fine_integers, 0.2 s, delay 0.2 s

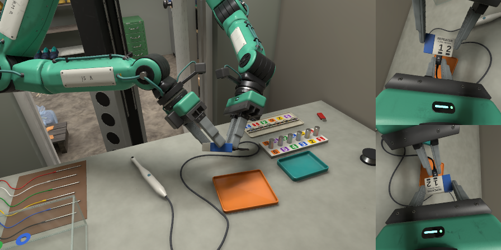R 401 -370 142, 67 -6 -74, 58 -58 57, 69. L 442 -339 122, -13 -77 -63, -59 57 -58, 15. Camera 530 -836 507, -31 78 -55, 94 33 -6
40094,-37004,14235,23484,11772,8606,6908,44241,-33867,12217,7208,-24322,10956,1453

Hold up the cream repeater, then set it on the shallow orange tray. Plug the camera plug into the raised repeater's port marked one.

40193,-36892,14289,23475,11770,8711,5944,43676,-34183,12514,7111,-24288,10931,28
